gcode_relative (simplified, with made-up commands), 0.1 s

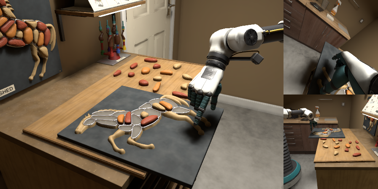R 414 -404 84, 5 4 -100, 78 62 7, 71, tips 15 -12 123, 15 105 124, 7 44 75, -10 40 66, -21 39 60. Base. Camera 723 134 471, -19 -86 -47, -98 22 -1

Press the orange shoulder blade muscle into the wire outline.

G91 G1 X5.1 Y3.6 Z0.6 A0.4 B-0.7 C-6.3 S71.2
